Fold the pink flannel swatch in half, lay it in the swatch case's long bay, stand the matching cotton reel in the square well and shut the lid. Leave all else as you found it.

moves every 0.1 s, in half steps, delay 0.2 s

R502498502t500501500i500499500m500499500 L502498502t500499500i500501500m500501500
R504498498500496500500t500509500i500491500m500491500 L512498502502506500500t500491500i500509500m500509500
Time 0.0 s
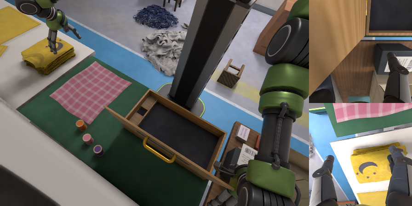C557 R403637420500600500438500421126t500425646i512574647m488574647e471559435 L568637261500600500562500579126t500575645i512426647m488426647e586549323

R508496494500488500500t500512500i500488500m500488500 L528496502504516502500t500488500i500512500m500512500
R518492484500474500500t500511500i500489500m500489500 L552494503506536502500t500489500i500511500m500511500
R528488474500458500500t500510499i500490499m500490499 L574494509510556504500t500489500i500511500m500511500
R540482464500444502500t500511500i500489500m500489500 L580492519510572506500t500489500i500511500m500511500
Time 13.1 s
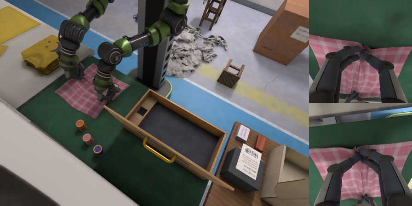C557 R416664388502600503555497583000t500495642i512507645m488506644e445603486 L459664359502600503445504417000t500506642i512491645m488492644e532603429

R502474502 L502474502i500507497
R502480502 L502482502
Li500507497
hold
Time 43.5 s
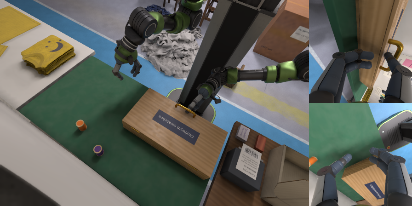C557 R483634370500600500585500553042t500470645i512530647m488529646e552602442 L558660344445559441460419457034t500568645i512517620m488517619e667598364

L535458552
L533436554502500498500
L531422548504500496500
L522426536
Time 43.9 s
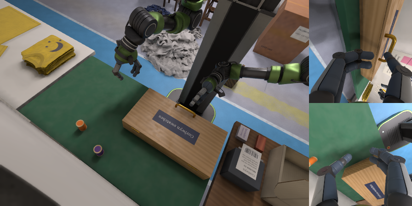C557 R483634370500600500585500553042t500470645i512530647m488529646e552602442 L564654352445559441460419457033t500567645i512517620m488517619e668596355

L516442524504500498500
L508468512
L504486506
hold
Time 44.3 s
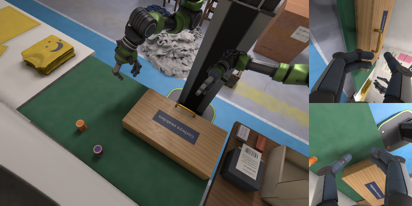C557 R483634370500600500585500553042t500470645i512530647m488529646e552602442 L567643357446562442458421455033t500567645i512517620m488517619e669594348

hold
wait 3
L498500502
hold
hold
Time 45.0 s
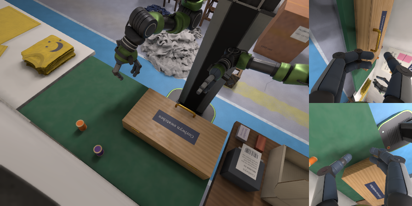C557 R483634370500600500585500553042t500470645i512530647m488529646e552602442 L567643357446562442458421455033t500567645i512517620m488517619e669594348

hold
hold
hold
hold
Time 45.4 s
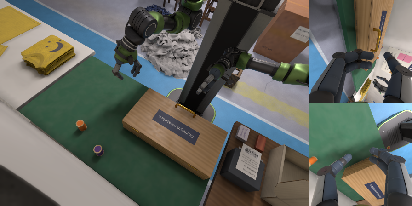C557 R483634370500600500585500553042t500470645i512530647m488529646e552602442 L567643357446561442458421455033t500567645i512517620m488517619e669594348

hold
hold
hold
hold
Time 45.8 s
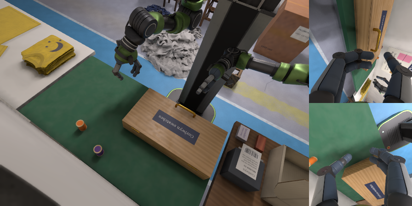C557 R483634370500600500585500553042t500470645i512530647m488529646e552602442 L567643357446561442458421455033t500567645i512517620m488517619e669594348

done
